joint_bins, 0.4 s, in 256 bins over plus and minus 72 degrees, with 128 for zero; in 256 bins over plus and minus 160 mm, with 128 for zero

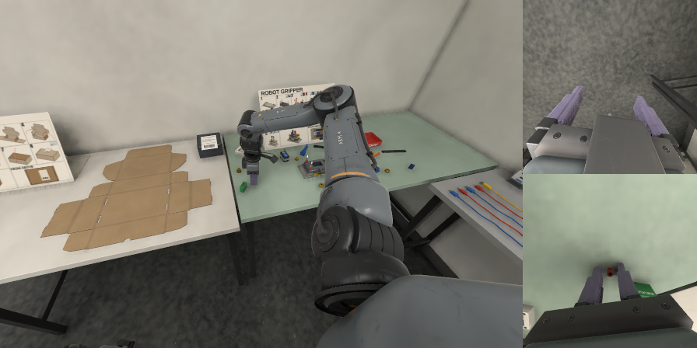R joints 27 105 -54 88 -64 14 76, 267 -696 815, 0 0 -100, -9 100 0, 28. L joints 27 -12 -37 83 18 -113 22, 488 -49 775, 0 0 -100, 0 -100 0, 94. Torso joints 310. Base. Head -84 44. Camera 169 -82 1447, 8 -72 -69, -99 -10 0

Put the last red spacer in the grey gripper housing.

128 128 128 128 128 128 128 0 128 128 128 128 128 128 128 255 128 128 128 128 128 128
